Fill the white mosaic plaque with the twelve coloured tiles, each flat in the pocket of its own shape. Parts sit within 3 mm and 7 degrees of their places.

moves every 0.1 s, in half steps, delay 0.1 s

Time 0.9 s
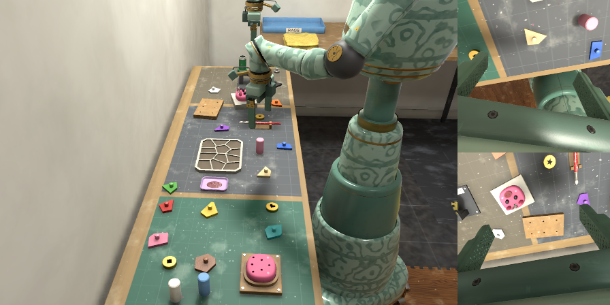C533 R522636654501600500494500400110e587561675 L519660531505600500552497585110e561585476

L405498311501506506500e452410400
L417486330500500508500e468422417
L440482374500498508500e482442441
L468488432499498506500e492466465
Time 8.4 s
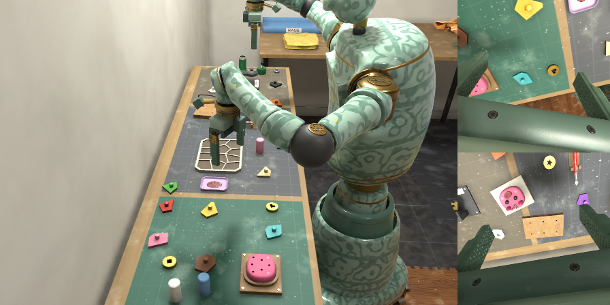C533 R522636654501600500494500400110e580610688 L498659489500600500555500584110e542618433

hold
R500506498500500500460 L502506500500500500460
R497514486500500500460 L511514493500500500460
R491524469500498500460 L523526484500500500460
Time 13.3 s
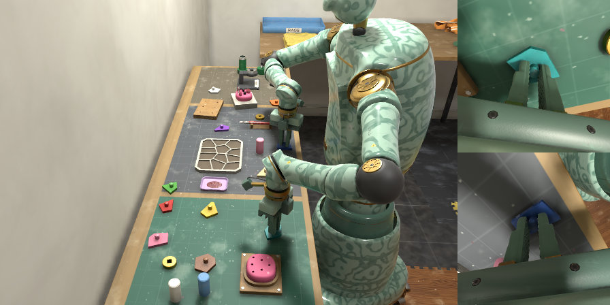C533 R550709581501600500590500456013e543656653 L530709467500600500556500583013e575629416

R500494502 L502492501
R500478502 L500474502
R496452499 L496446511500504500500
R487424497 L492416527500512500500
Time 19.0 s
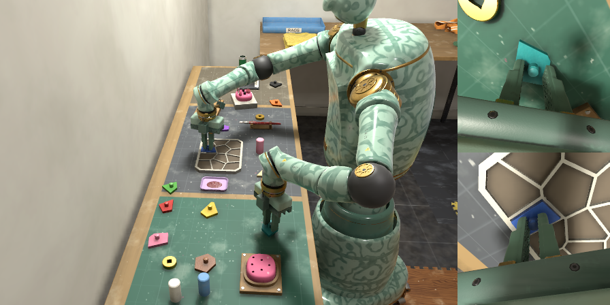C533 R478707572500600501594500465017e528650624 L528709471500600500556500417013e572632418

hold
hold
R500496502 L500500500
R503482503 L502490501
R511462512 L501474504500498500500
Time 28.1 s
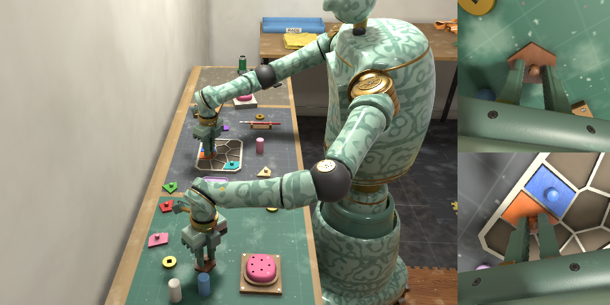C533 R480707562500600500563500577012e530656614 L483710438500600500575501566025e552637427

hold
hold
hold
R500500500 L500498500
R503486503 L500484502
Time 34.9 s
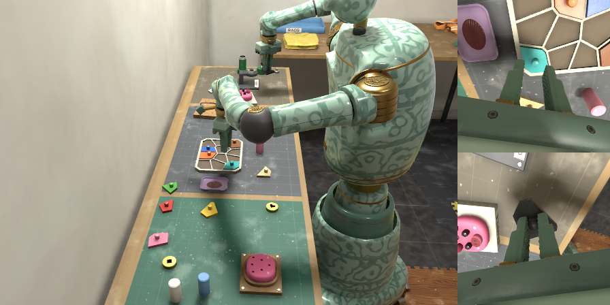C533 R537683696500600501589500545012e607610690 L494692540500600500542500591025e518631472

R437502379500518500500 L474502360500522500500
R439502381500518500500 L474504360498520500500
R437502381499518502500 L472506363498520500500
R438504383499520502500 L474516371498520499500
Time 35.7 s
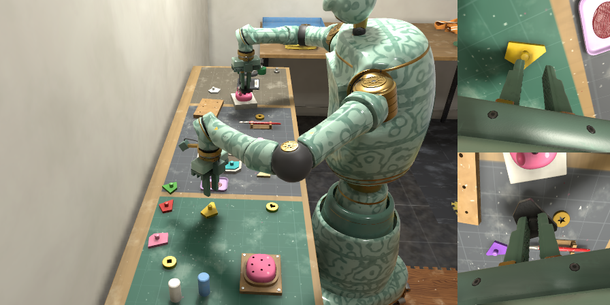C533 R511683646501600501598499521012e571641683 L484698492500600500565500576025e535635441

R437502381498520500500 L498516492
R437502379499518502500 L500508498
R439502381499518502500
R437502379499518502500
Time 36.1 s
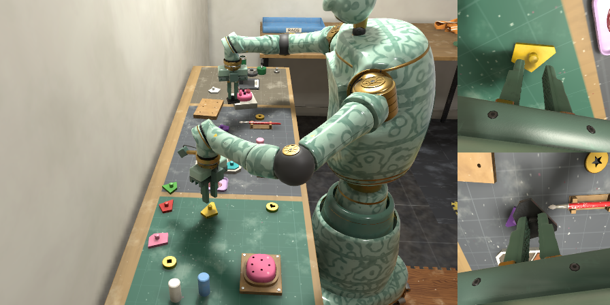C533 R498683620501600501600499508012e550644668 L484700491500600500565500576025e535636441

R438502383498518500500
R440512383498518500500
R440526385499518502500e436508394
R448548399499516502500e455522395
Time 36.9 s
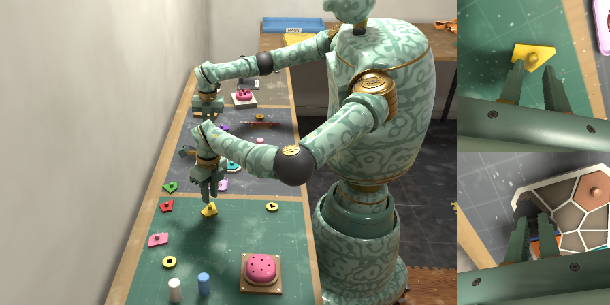C533 R478697584500600501599500489012e531652633 L484700491500600500565500576025e535636441

R500522502
R500510502500502500500
hold
hold
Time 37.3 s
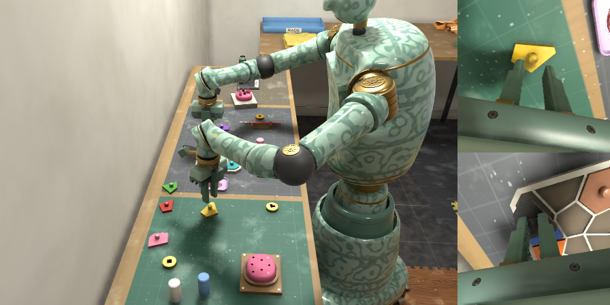C533 R478700584500600501599500488012e531653632 L484700491500600500565500576025e535636441

hold
R500500500 L502500500
Re493498506 Le499498494
R500500500e490502509 L500500500500502502500e498502492
Re487506513 L500500500e496508491
R500498500e483506514 Le493508489
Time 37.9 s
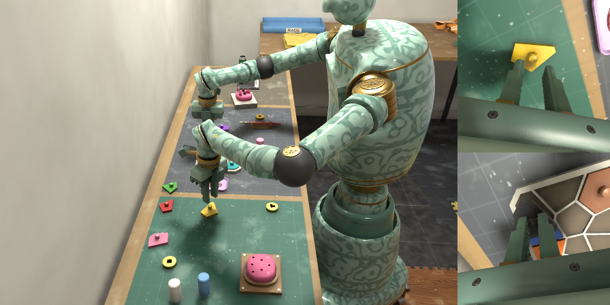C533 R478700584500600500599500488012e530655634 L484700491500600500566500575025e535638440

Re479510517 Le491512490
Re477508518 Le489514490
Re475508518 Le489516490
Re475508516 Le489516490
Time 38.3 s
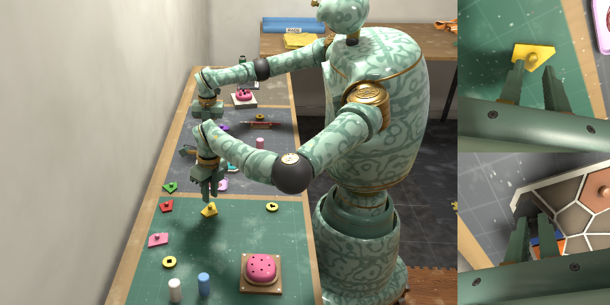C533 R478700584500600500599500488012e526659637 L484700491499600500566500575025e533642438

Re475508516 L502502500e489516490
Re476504514 Le490514492
R500502500e478502513 Le490512494
R500502500e482498510 L500502500e491508496
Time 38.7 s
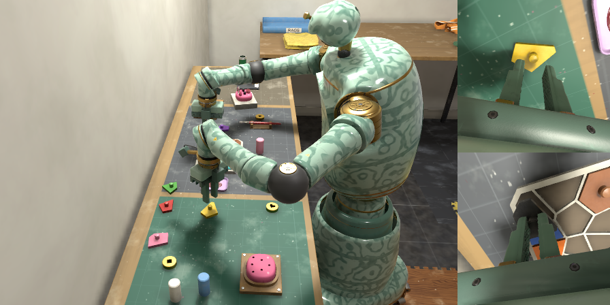C533 R478700584500600501599500488012e522662639 L484700491499600500566500575025e532646436

R502504500e486498509 Le491506498
R502504500e491496506
hold
hold
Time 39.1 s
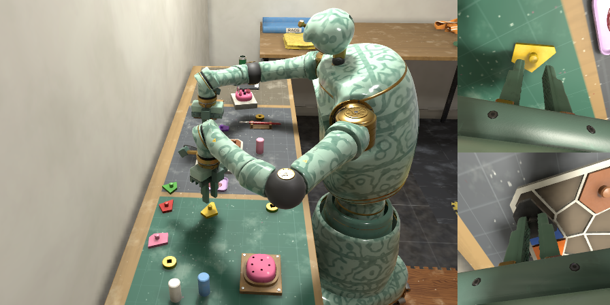C533 R478700584500600501599500488012e520663641 L484700491499600500566500575025e531648435

hold
hold
hold
R500512500500498500500 L500520500
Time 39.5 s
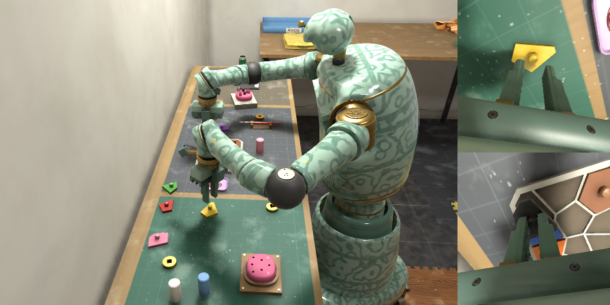C533 R478700584500600501599500487012e520663641 L484700491500600500566500575025e531648435

R500524500 L500536500
R500532500 L498544499
R500530500 L498538499
R500524502 L500528500
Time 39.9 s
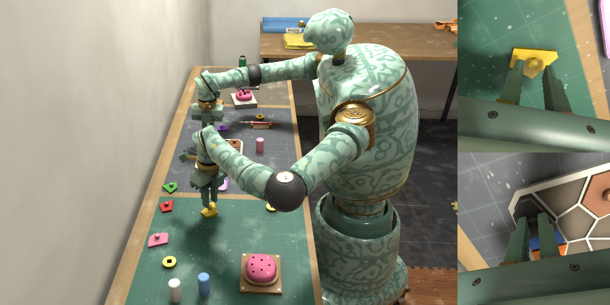C533 R478704584500600501599500488012e521667640 L483707491500600500566500575025e531652436

R500518500 L502518500
R500512500
R502508500
hold
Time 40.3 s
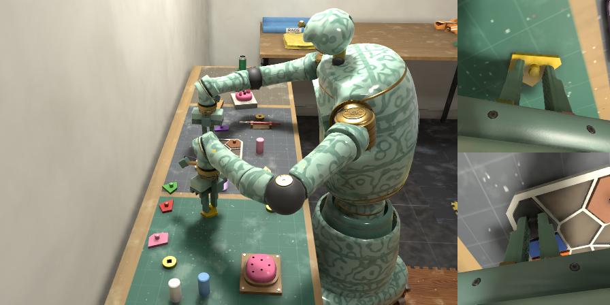C533 R478707584500600501599500488012e521668640 L484710491500600500566500575025e531653436

hold
R500504500
hold
R500504500500500500512 L500502500500500500475
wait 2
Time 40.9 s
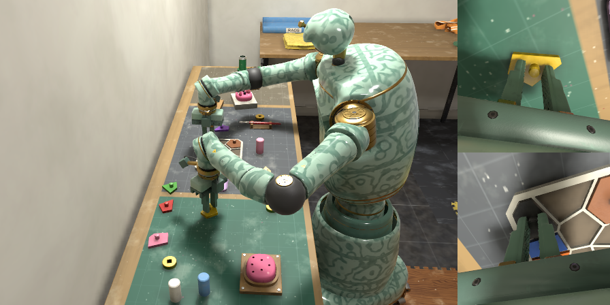C533 R478708584501600501599499488025e521668640 L483710491500600500566500575013e531653436

hold
R502500501 L502500501
R503486503 L502486501
R504468509 L501466506500498500500
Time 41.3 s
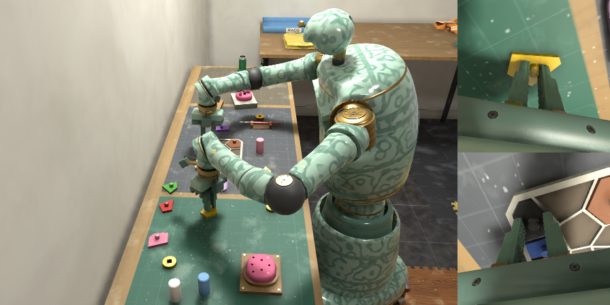C533 R478707584500600501599500488024e521668640 L484709491500600500566500575013e531652436

R511448528 L501436522500494500500
R520440553500502500500 L505418546500490500500
R533450587500504500500 L506420581498478500500
R541476607500506500500e549476595 L509440609500466498500
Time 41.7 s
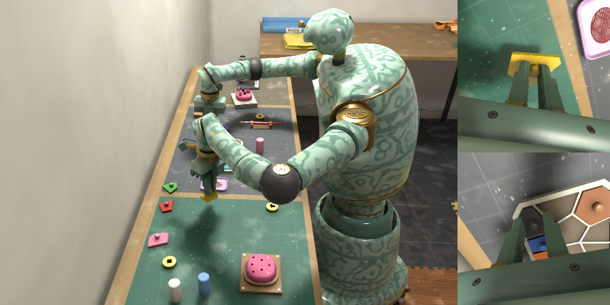C533 R482695594500600501599500487024e524659651 L484694500499600500559500581013e525644441

R542504609500508500500e560498591 L507468628500460498500
R539524596500508498500e560508574 L507490636500456500500
R525530564 L509506635502456501500
R514530534500504500500 L508514634502456501500
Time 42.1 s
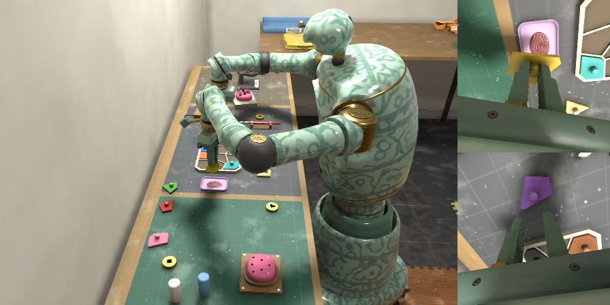C533 R489698613500600500598500482024e536662666 L486689528500600499532501595013e512636461

R505522513 L507532619502456500500
R503512505 L505548601502456500500
L503550565502466501500
R502502500 L501542533502478501500
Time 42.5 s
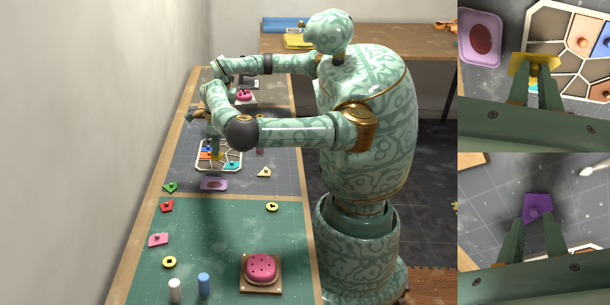C533 R490701615500600500598500481024e538663667 L487697548501600499503501600013e507637479

L500526510502488501500
L500514502
hold
hold
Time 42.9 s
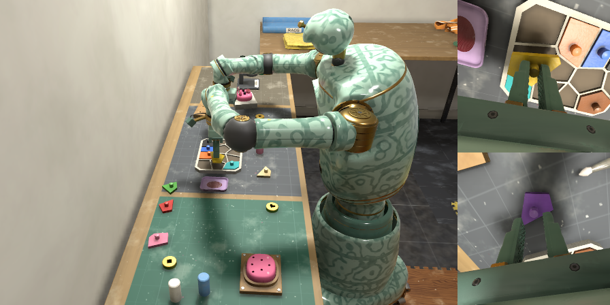C533 R490701615500600500598500481024e538663668 L487700550500600500498500600013e506639480

hold
R500516500 L502512500500498500500
R500532498 L502524500
R500540498 L500530500e500518498
R500536500 L500528500
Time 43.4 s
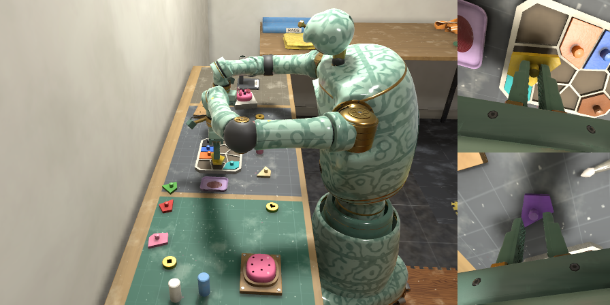C533 R490705615500600500598500481024e538667667 L487703549500600500497500600013e506642481

R502526500500500500500 L501524498
R502518500 L502518500
L500512500
L500508500
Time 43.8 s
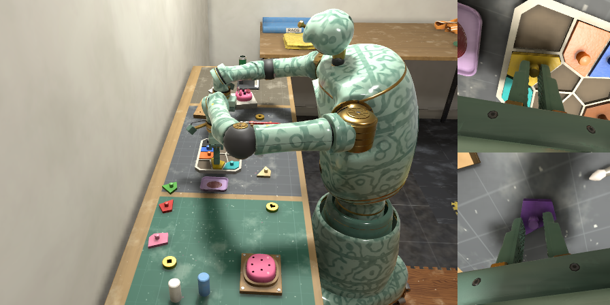C533 R490709615500600500598500481024e539669667 L487708549500600500497500600013e506644481

hold
hold
L500502500
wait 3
R500502500500500500475 L502502500500500500512
hold
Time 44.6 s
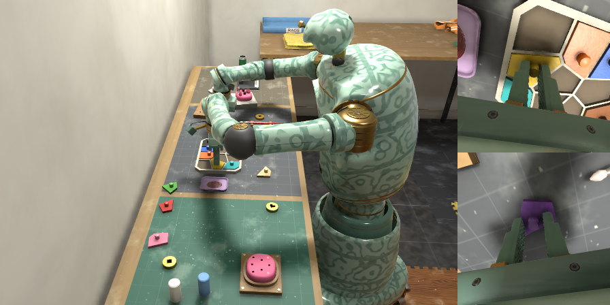C533 R490709615500600500598500481013e539669667 L487708549500600500497500600017e506644481

hold
hold
R502498500 L500496500
R501486498 L500484498
R501468494500498500500 L495466489500502500500
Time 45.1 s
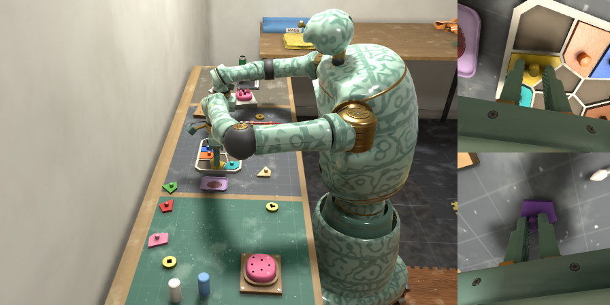C533 R490709615500600500598500481013e539668667 L487707549500600500497500600025e506643480

R502446483500492500500 L489444470500508500500
R502432467500476500500 L479434443500518500500
R502428440502454500500 L466444416500538500500
R503438415502434500500 L455464395500558500500
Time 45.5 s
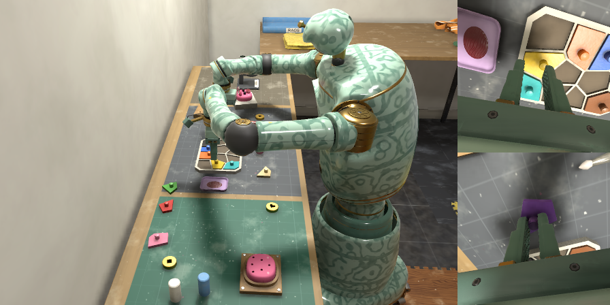C533 R490697610500600500600500493013e533660663 L483695541500600500507500600025e509637471

R503462397500424500500 L451486386500572500500
R502484387500420500500 L450498382498582500500
R504498384500418500500e449484413 L450502382498586500500
R504504384500418500500e456488410 L450502380498586500500
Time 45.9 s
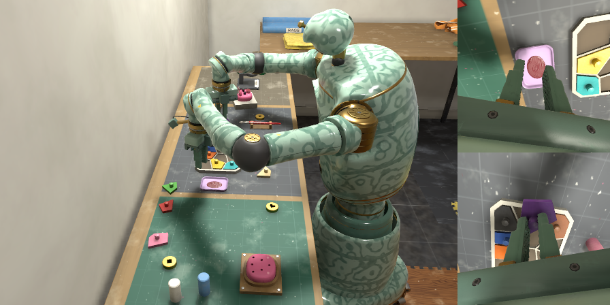C533 R490689588500600501589500547013e521657647 L473692518500600500557500582025e514643456

R504512384500418500500e463504404 L450502380498586500500
R504526394500418500500e472516408 L450502382499586502500
R504540411498418500500e486526421 L450504380499588502500
R502544438498430500500e496526446 L450504382498586500500
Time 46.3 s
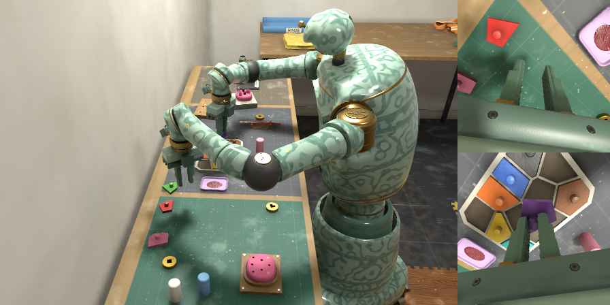C533 R491693566500600501546499589013e516661628 L462692493500600501594500534025e520649448

R502540465498448500500e501524469 L450506382498586500500
R501532485500468500500e503518485 L451516388499586502500
R499518496500486502500 L457528403499580502500
L466536426499568502500
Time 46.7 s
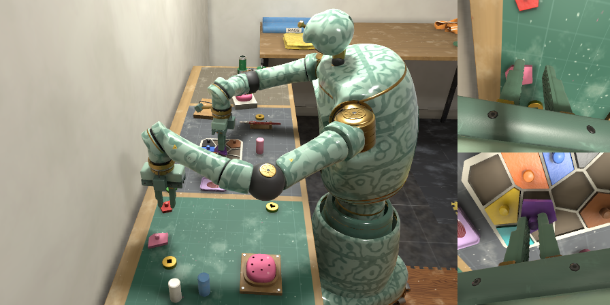C533 R491700559500600501514499599013e517667623 L452694468500600501596500473025e520654448

L479538456499546502500
L489530480499526502500
L495518495499512502500
hold
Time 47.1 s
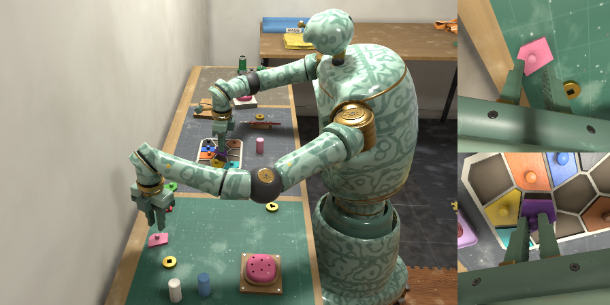C533 R491700559500600501514499599013e517667623 L448700460500600501584500446025e519657450

hold
hold
hold
hold
R500512502 L500518500
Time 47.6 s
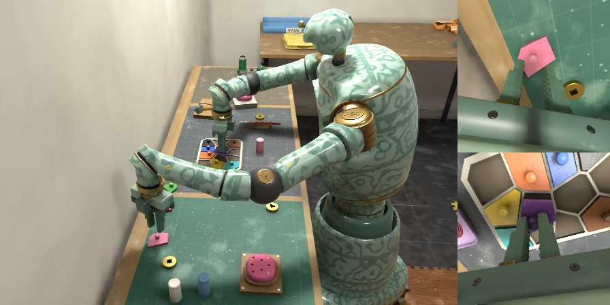C533 R491700559500600501514499599013e517667623 L448701460500600500584500445025e519657450

R500522502500498500500 L500534498
R500528500 L498540499
R502528500 L500538500
R502524500 L500528500
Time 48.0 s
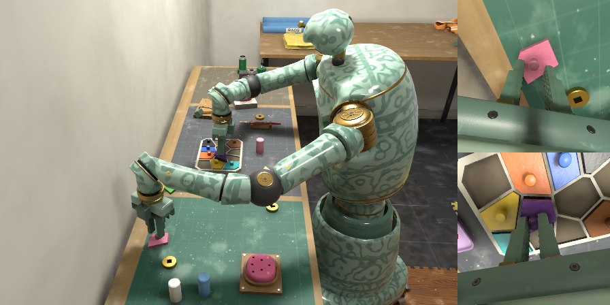C533 R491705559500600501513499599013e518671623 L448708459500600500584500446025e520660451

R500518500 L500516500
R500512500
R500508500
L502502500
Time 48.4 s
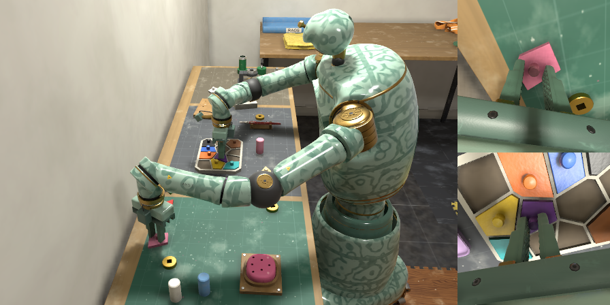C533 R491707559500600500513500599013e519673623 L448710460500600500584500445025e520661451

hold
L500502500
hold
R500504500500500500512 L500502500500502500475
L500502500
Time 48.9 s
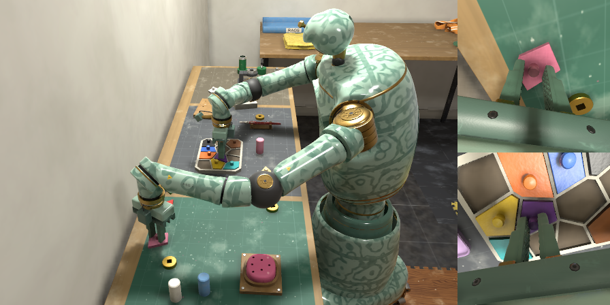C533 R491707559500600500513500599013e519673623 L448710459500600500584500445025e520661451

hold
hold
R502498500 L500498500
R504486499 L502486501
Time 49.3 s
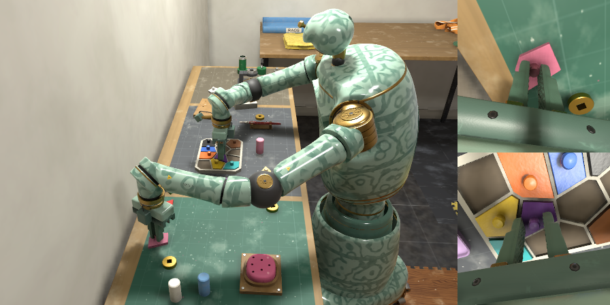C533 R491707559500600500513500599025e519673623 L448710459500600500583500445013e520661451

R507472496 L503468505500498500500
R524450488 L506444517500496500500
R546438477500502500500 L512424534500490500500
R573444462e480434486 L521422563500478500500
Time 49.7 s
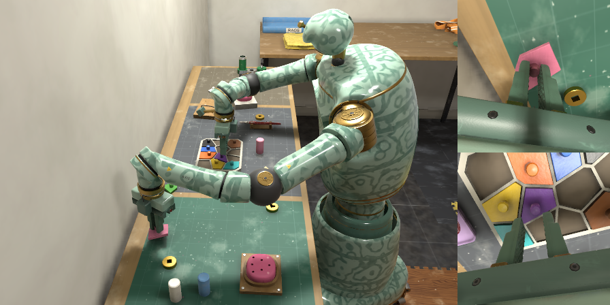C533 R496698556499600500514500599025e516664623 L449699463499600500585501448013e519657450

R597462449500504500500e485446471 L529434588500466498500
R610486444 L536462609500456498500
R610506444500504498500 L538484620502448500500
R599524448500504498500 L539500624502444500500
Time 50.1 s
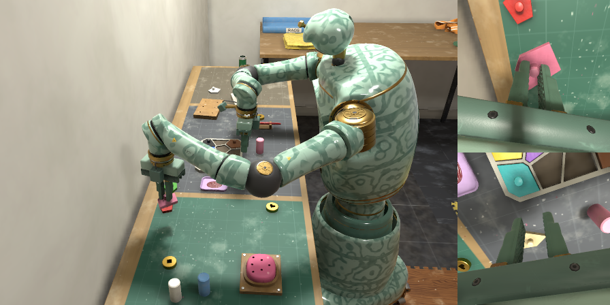C533 R517693545499600501516499599025e514657615 L455689484499600499597501475013e518651451

R584534456498504499500e501506451 L540502626501442498500
R555536471498504499500e504518466 L542502626501444498500
R529532485 L542502628502444500500
R511522495 L540502628502442500500
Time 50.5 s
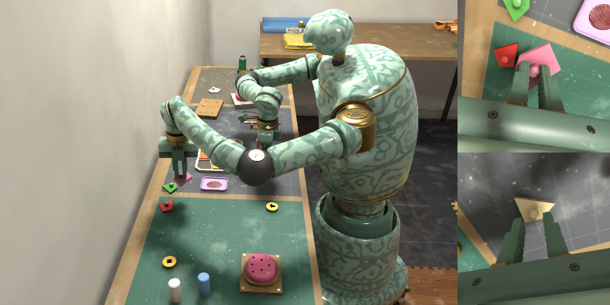C533 R529699539499600500519500598025e514661608 L463689510499600499599501515013e513647459

R506512499 L540504626502442500500
L539510624502444500500
L539518622502444500500
L533532605502448500500
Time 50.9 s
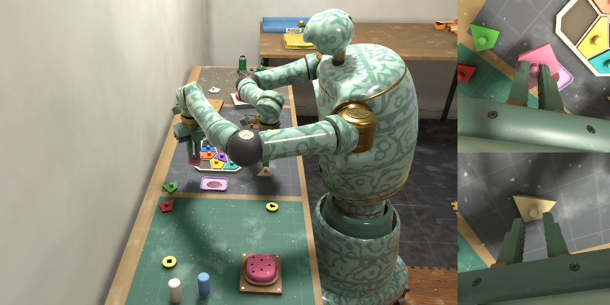C533 R530701539500600500519500598025e515662608 L471691536500600499584501554013e508642474

L526546584502452500500
L516546552502464500500
L508538525502478500500
L504522507500490502500
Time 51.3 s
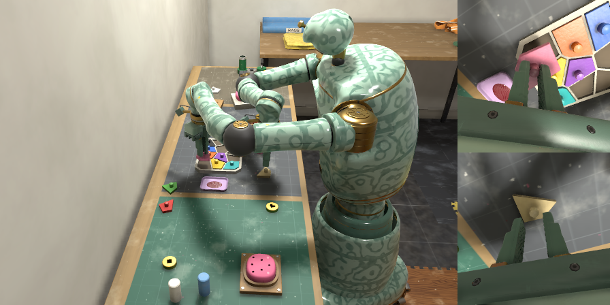C533 R530701539500600500519500598025e515662608 L475699548500600500567500574013e506644483

L502512501
hold
hold
hold
R500516500 L502512500
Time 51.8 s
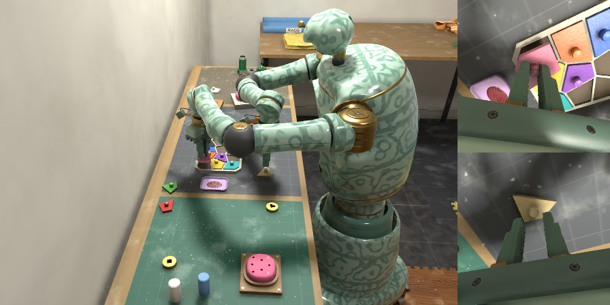C533 R530701539500600500519500598025e515662608 L475700548500600500566501575013e506645483

R500530502 L502524501
R500538502 L502530501
R500536500 L500528500
R500528500 L500524500
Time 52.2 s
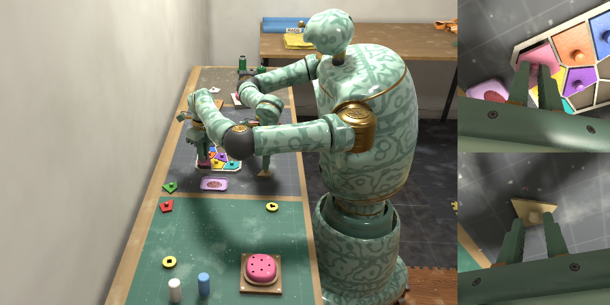C533 R529706539500600500519500598025e516667609 L475705548500600499566501575013e506648483

R500516500 L500518500
R500508500 L500510500
L502508500
Le500502498
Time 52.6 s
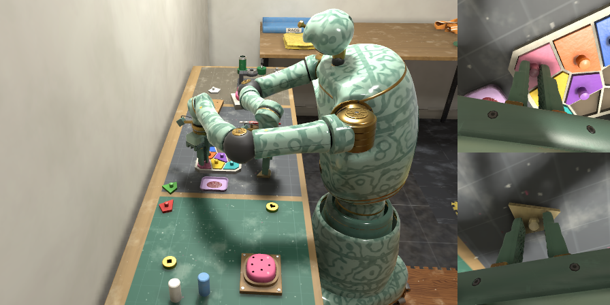C533 R529709539500600500519500598025e517669609 L475708548500600500566501575013e506650483

hold
hold
hold
R502502500500500500475 L502504500502500500512
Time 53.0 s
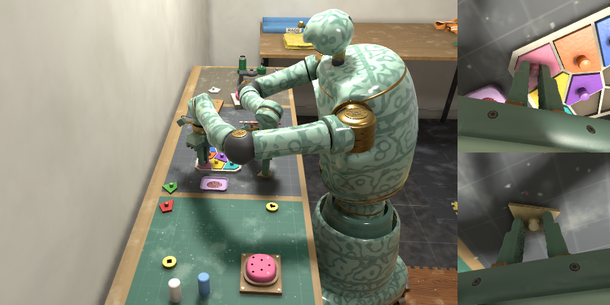C533 R529709539500600500519500598025e517669609 L475708548499600499566501575013e506651483

hold
hold
L500502500
R500498502 L500500500
R500484502 L500492500
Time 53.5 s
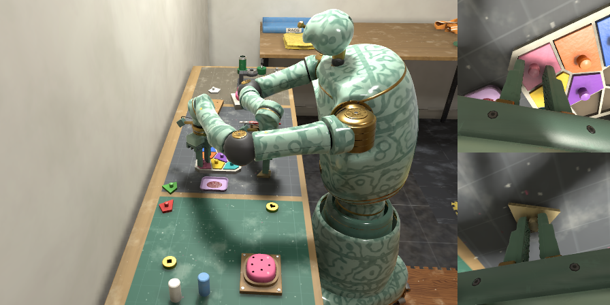C533 R530709539500600500519500598012e517669609 L475708548500600500566500575025e506651483

R497464505500502500500e488458501 L500478498
R484438518500506500500e483434516 L494462491500508500500
R468420538500514500500e480414538 L485450481500522500500
R446424566500532500500e485414569 L469444464498548500500
